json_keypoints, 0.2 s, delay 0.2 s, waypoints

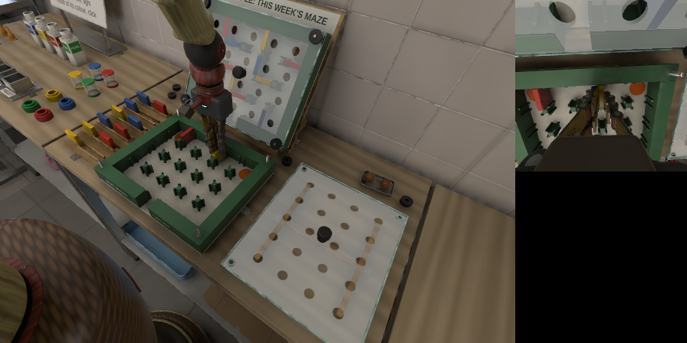R 566 135 924, 1 -5 -100, 13 -99 5, 12. Base. Camera 220 -294 1453, 51 41 -76, 67 -74 5
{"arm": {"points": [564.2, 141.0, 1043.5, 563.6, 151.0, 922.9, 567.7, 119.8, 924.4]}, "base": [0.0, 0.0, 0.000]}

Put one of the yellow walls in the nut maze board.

{"arm": {"points": [565.2, 140.5, 1044.1, 562.2, 160.9, 923.1, 569.1, 109.7, 925.3]}, "base": [-0.3, 0.6, 0.000]}
